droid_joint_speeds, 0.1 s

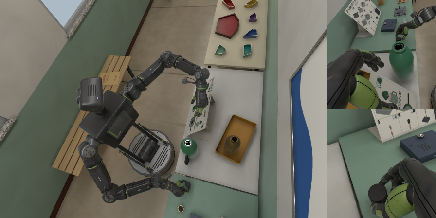R joints 37 32 -60 91 7 -44 110, 580 -81 78, 32 61 -73, 89 -46 0, 20, tips 15 21 124, 16 68 125, 7 44 65, -9 41 57, -21 41 52. L joints 106 75 -94 91 128 -76 -24, 436 328 364, -24 -24 -94, -69 72 -1, 76, tips 16 -1 124, 24 -92 125, 6 -93 125, -10 -40 66, -21 -39 60. Torso joints 442. Base. Camera 701 -77 1327, -40 28 -87, 83 52 -21

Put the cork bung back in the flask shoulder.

[0.23, 0.13, 0.01, 0.44, 0.44, -0.26, -0.30, 0.94, 0.000, 0.000, 0.000, 0.000, 0.000, 0.000, 0.000, 0.010, -0.001, -0.010, 0.007, -0.004, 0.000, 0.000, 0.000, 0.04, 0.00, -0.07, 0.00, 0.02, 0.02, -0.02, 0.21, 0.000, 0.000, 0.000, 0.000, 0.000, 0.000, 0.000, 0.000, 0.000, 0.000, 0.000, 0.000, 0.000, 0.000, 0.000, 0.006, 0.000, 0.000, 0.00]
